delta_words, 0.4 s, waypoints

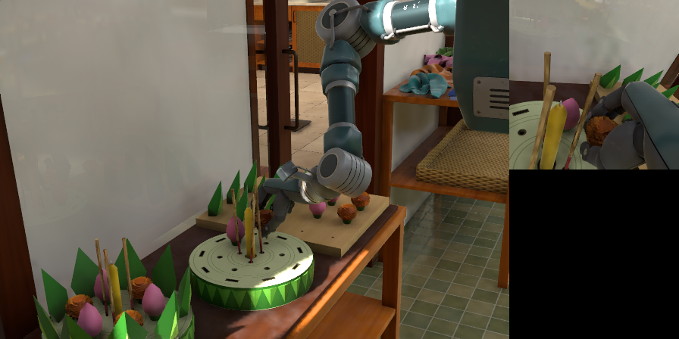R -9 508 1094, -46 89 6, -43 -28 86, 12, tips 15 32 124, 23 59 125, 6 59 125, -10 41 61, -22 40 55. Base. Camera 601, -1 34 94, 100 4 0

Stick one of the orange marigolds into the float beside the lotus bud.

R left 1 down 3 tipaway 0 close 3t500501500i500499500m500500499r500500500l500500500 B500500500
